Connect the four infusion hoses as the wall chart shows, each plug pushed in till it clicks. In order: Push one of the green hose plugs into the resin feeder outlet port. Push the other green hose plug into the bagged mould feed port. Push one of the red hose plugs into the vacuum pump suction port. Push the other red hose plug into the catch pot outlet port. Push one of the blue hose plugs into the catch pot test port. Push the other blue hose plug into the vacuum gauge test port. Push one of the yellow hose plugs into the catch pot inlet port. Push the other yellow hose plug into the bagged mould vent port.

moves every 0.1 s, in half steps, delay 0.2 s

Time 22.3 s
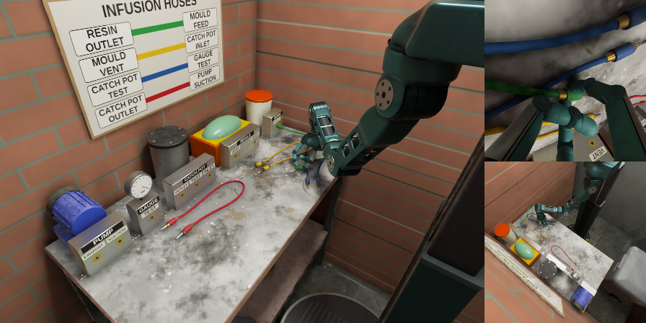C535 R563677489459586471429450450026t500530606i515508650m485509651e582633433

hold
hold
R498478501508502501500
R496458501518508504500
R487454502522520509500
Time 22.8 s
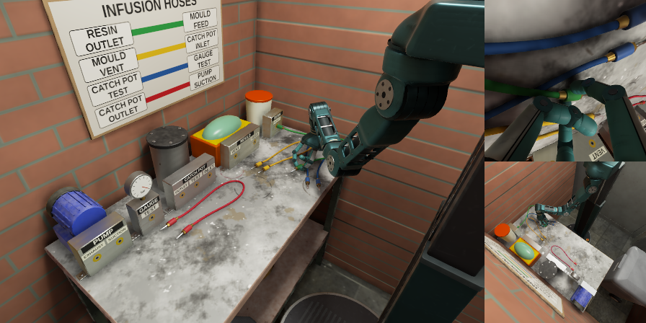C535 R563677489459586471429450450025t500530606i514508650m485508650e582633432

R479462506521532511500
R470472513520540513500
R462482519517542512500
R457490523511544512500
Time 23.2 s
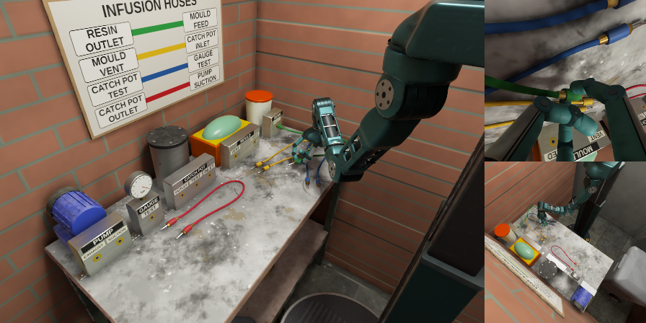C535 R560668490451587492424453455025t500529606i514508650m485509650e582636426

R454496522507544512500
R453498524506546511500
R453502524506546508500
R453504524508548507500
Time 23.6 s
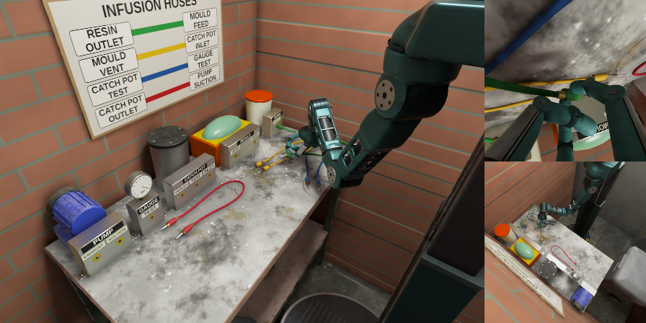C535 R551667495445582515417449476025t500530606i514508650m485509650e580637424

R453506524506546505500
R453508524507546502500
R454508525507548500500
R455510527506548498500
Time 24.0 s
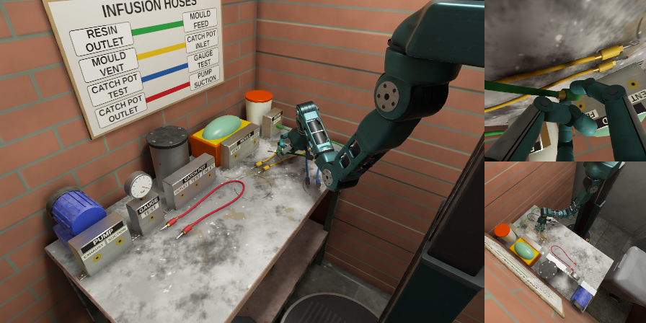C535 R541667501450579536416446501025t500529606i514508650m485509650e575637423

R457514526505546496500
R461514522504540495500
R472512516502530493500
R486506511502518496500
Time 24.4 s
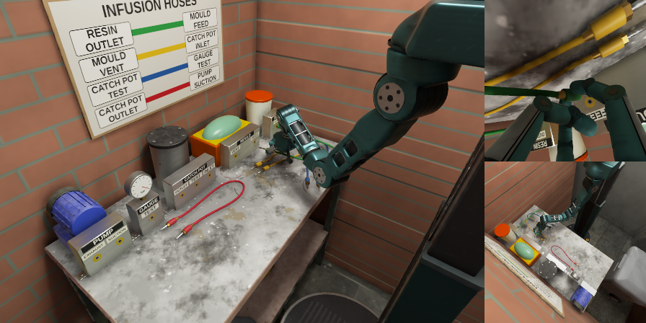C535 R533670507467578553419447526025t500530606i514508650m485509650e567634425

hold
R500500500
hold
R500498500
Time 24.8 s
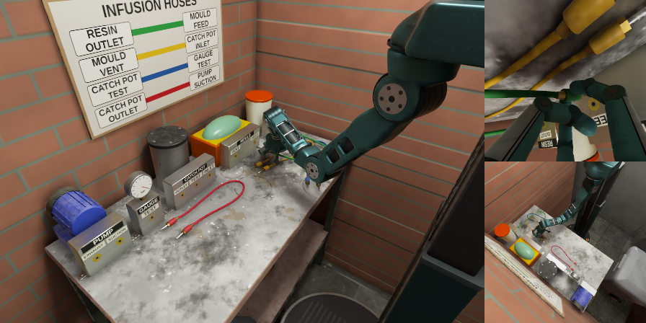C535 R530671509475578557421449535025t500529606i514508649m485509650e564632427

R499490508500504500500
R499480516498508501500
R497480515497510500500
R494486512499510498500
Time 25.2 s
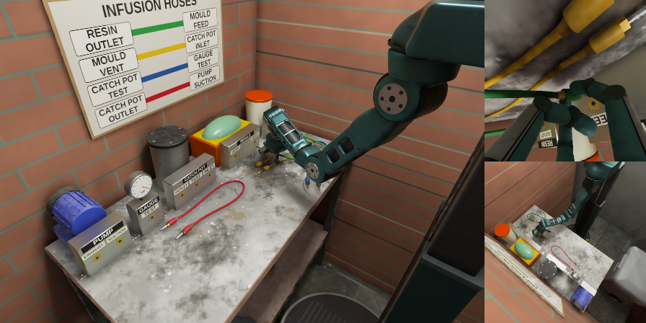C535 R530670510475578557422449536025t500530606i514508649m485509650e563631429

R490494507
R488498507
R488500507
R487500510
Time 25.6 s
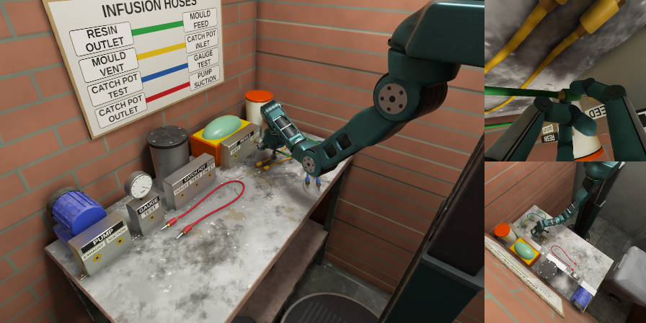C535 R529668512479579558424450540025t500529606i514508649m485509650e561629431

hold
R497500502
hold
hold
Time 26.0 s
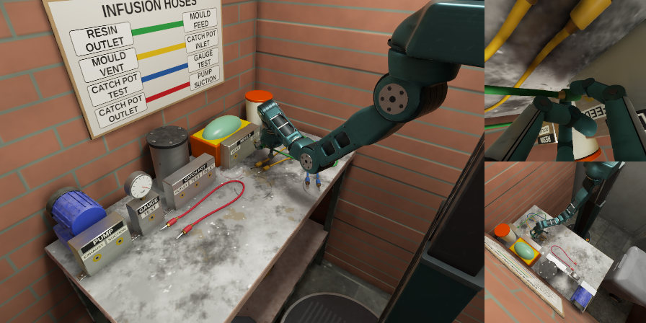C535 R527668514479579558424450540025t500530606i514508649m485509650e560628433

R492498506
R484500512
R479500516
R478498514
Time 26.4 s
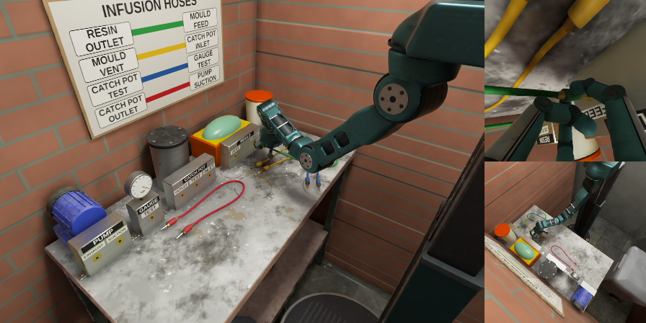C535 R526668515479579558424450541025t500529606i514508649m485509650e559626434

R478498514
R478498517501500502500
R479500516
R482500513
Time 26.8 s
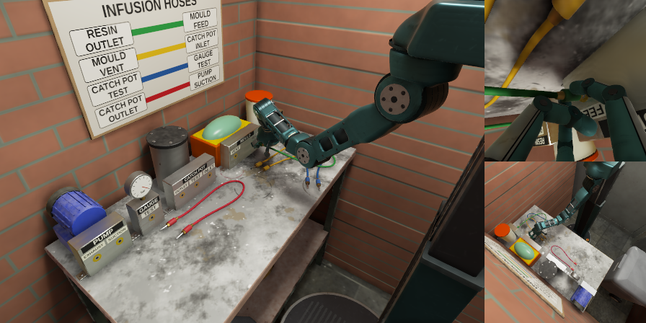C535 R523668517479579558424450541025t500530606i514508649m485509650e556624436

hold
R487498510t500500499
hold
Rt500500501
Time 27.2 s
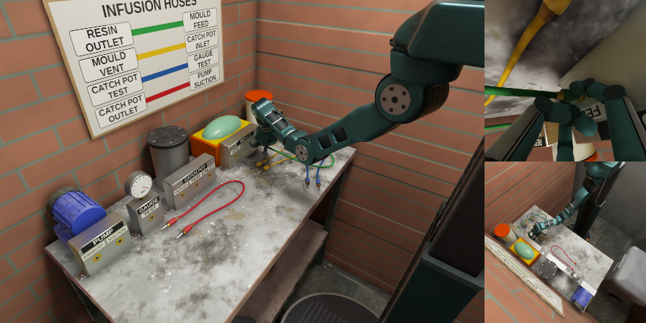C535 R522668517479579558424450541025t500530606i513508649m485509650e556623437

R489498508t500500501
R494500505
R500500500
R505500496
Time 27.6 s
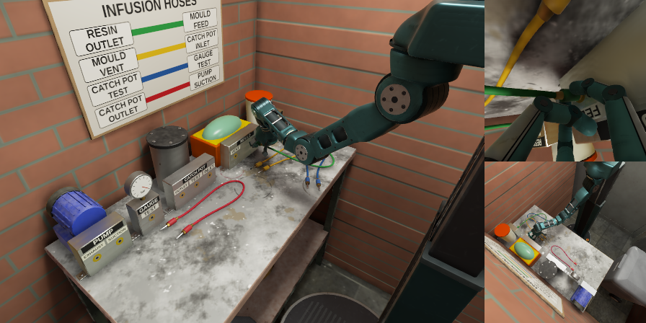C535 R522668517479579558424450541025t500529607i513508649m485509650e556623437

R510500493
R510500493
Rt500500499
hold
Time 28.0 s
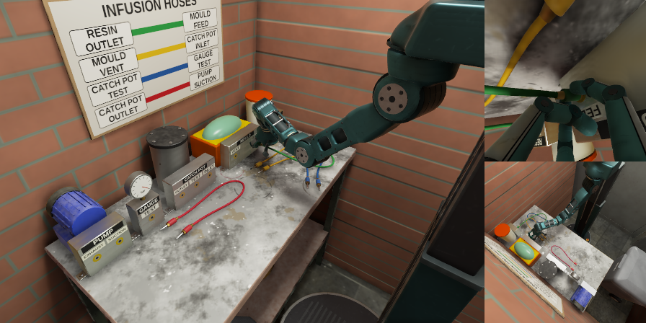C535 R522668517478578558424449540026t500530606i514508649m485509650e557624436

Rt500500501
R506500495t500500501i505503499m496502499
Ri506504499m494504499
hold
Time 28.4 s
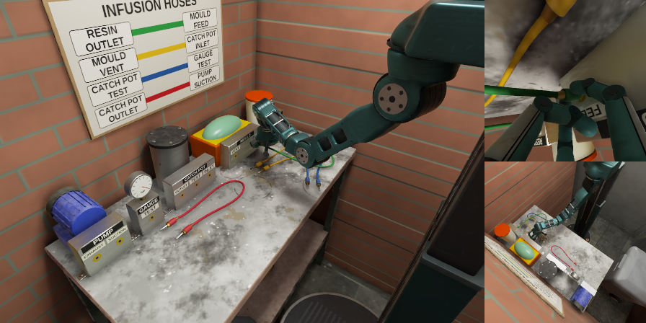C535 R522668517478578558424449540027t500530607i515508649m484509650e557624436

Ri507504500m492504500
Ri505503502m496502502
Ri503501503m499501503
Ri499500503
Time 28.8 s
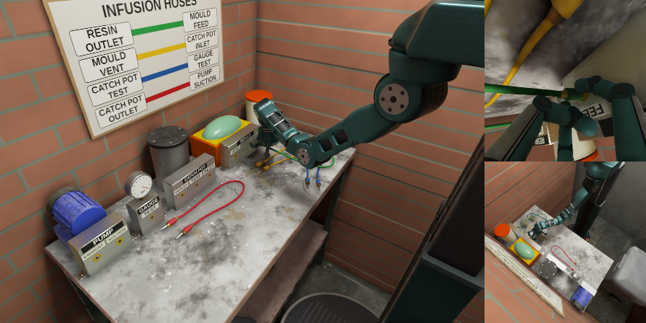C535 R523668516479579558424449541038t500530607i522513649m477514649e557625435

Ri499499502
Rm501499501
hold
hold
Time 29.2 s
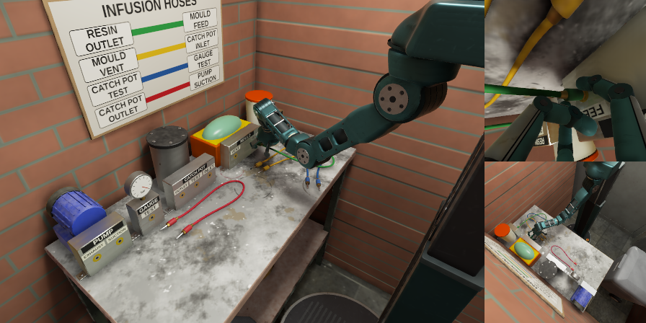C535 R523668516479579558424449541038t500530606i522513652m477513652e557625435

R500478487510498507500
R500456470519492515500
R490448440523478517500
R473456418521464517500
R456474406514456512500
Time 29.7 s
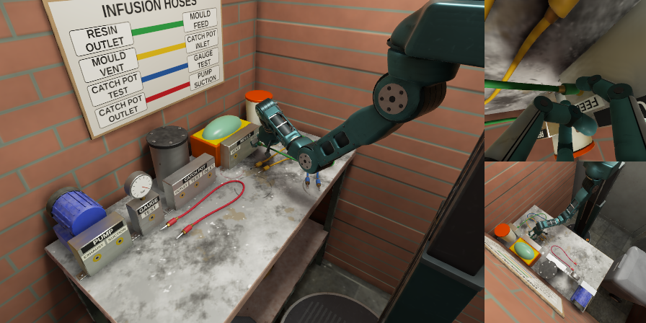C535 R523662513472572563426441533038t500530607i522513652m478513653e562631427

R445492404505454506500
R440504405500454503500
R440508405498454501500
R441508406497454500500
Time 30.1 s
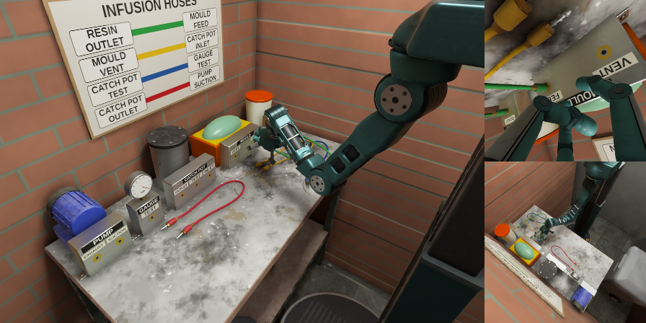C535 R513657493448564556425434506038t500530606i522513652m478513653e567638414

R441506406496454498500
R441506406494454499500
R440506405494454499500
R440508408494454499500
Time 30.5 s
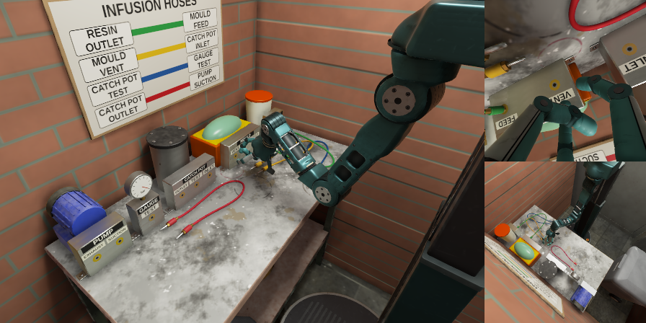C535 R500659473434566536426435483038t500530607i522513652m478513653e567640408

R440508408495454496500
R439508406495454496500
R439506406495454496500
R439506406492454496500
